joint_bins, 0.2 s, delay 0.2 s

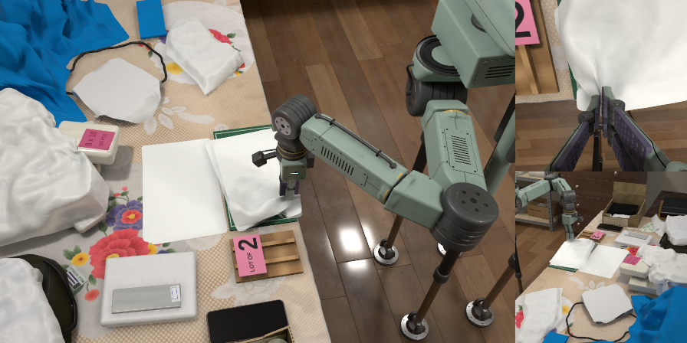R joints -81 94 81 132 -99 -94 132, 565 88 53, 0 0 -100, -6 -100 0, 2. Torso joints 569. Camera 753 829 1053, -10 -63 -77, -99 15 0

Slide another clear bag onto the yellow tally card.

127 127 129 129 130 129 128 92 128
